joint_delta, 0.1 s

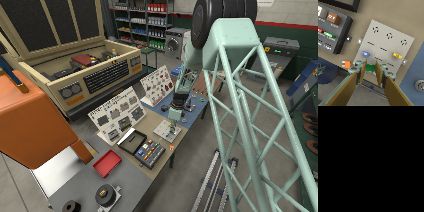R joints -41 53 100 10 31 106, 595 537 78, -10 2 -99, 95 29 -9, 28. Torso joints 295. Camera 47 260 871, 60 44 -67, 59 -80 0

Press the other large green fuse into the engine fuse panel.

R536506494666588323472
